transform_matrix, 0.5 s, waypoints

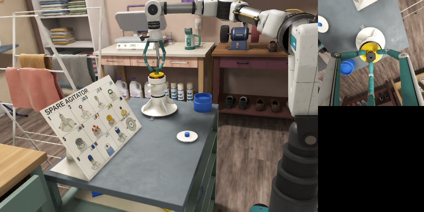R 651 -333 238, 2 0 -100, 52 -85 1, 38, tips 0 -25 200, 23 13 200, -22 13 199. Base. Camera 214 843 586, 32 -86 -41, -95 -32 -7
matrix: 0.852 0.524 0.019 0.651 0.524 -0.852 0.002 -0.333 0.017 0.009 -1.000 0.238; gripper: 0.038; thumb: 0.000 -0.025 0.200; index: 0.023 0.013 0.200; middle: -0.022 0.013 0.199
base: 0.000 0.000 0.000

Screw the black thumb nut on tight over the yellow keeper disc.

matrix: 0.023 1.000 0.020 0.650 1.000 -0.023 0.000 -0.334 0.000 0.020 -1.000 0.237; gripper: 0.028; thumb: 0.000 -0.020 0.200; index: 0.017 0.009 0.200; middle: -0.018 0.011 0.199
base: 0.000 -0.001 0.000
